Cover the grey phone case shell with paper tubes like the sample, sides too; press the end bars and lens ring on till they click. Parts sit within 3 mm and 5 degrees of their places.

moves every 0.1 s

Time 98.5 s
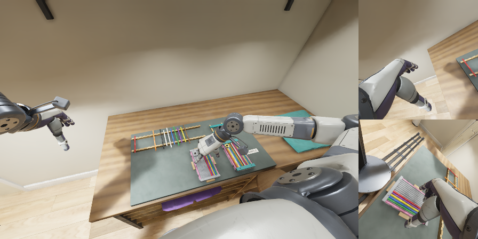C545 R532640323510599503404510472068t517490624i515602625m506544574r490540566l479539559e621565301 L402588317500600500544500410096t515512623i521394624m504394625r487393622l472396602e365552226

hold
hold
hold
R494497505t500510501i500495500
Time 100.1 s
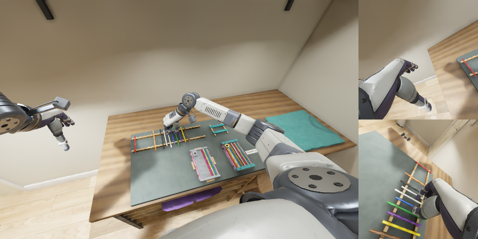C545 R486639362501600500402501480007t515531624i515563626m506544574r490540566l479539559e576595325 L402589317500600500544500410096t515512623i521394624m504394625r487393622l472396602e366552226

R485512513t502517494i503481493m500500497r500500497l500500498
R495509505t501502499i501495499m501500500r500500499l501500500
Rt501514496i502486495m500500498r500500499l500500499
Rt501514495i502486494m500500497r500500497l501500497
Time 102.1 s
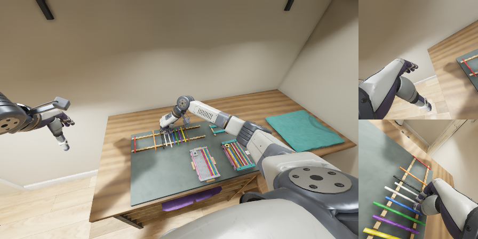C545 R482646365500600500402500480000t515536625i516553626m506544573r490540565l479539559e570598325 L402589317500600500544500410096t515512623i521394624m504394625r487393622l472396602e365552226

Ri500500499m500500498
hold
R500496500
R501488499
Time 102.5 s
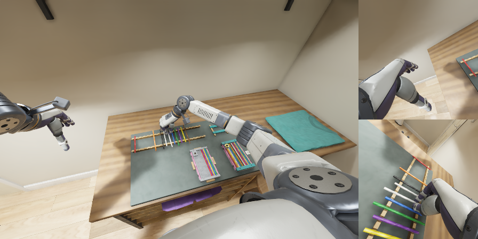C545 R482646365500600500402500480000t515536625i516553626m506544572r490541564l478540558e570598325 L402589317500600500544500410096t515512623i521394624m504394625r487393622l472396602e365552226

R509482493
R523481481502500500500e533490494
R535487471503501499500
R541494467503501498500
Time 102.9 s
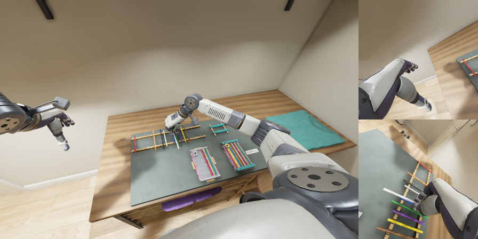C545 R493638357501600504402502481000t515536625i516553626m506544571r490541564l478540558e583594323 L402589317500600500544500410096t515512623i521394624m504394625r487393622l472396602e365552226

R542499466503501498500
R542500465503501498500
R542500465503500498500
R542500465503500498500
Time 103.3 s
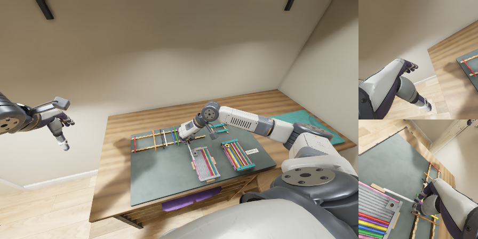C545 R511638343504600509402506482000t515536625i516553626m506544571r490541564l478540558e604586312 L402589317500600500544500410096t515512623i521394624m504394625r487393622l472396602e366552226

R541501466503501498500
R540502467503501497500
R533506473
R521510483501500499500
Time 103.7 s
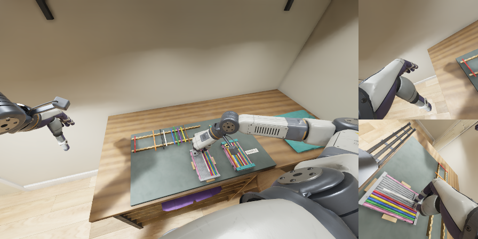C545 R527640331507599513402509483000t515536625i516553626m506544571r490541564l478540558e619570303 L402588317500600500544500410096t515512623i521394624m504394625r487393622l472396602e365552227

R510509492
R504505497
hold
hold
hold
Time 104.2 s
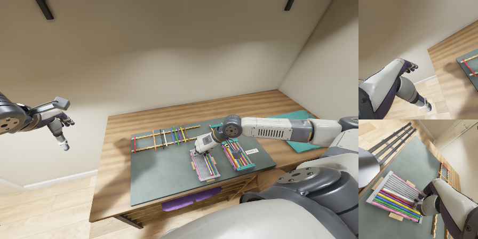C545 R528642329507599513402509483000t515536625i516553626m506544571r490541564l478540558e621567301 L402588317500600500544500410096t515512623i521394624m504394625r487393622l472396602e365552226

R500501501499503500500
R500501501497505500500
R500502501
R500503500
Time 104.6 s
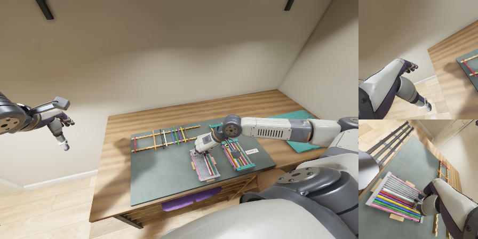C545 R528642329507599510401509487000t515536625i516553626m506544571r490541564l478540558e620568301 L402588317500600500544500410096t515512623i521394624m504394625r487393622l472396602e365552226

R500505499
R501506499
R501505498501501500500
R502502497t501504499
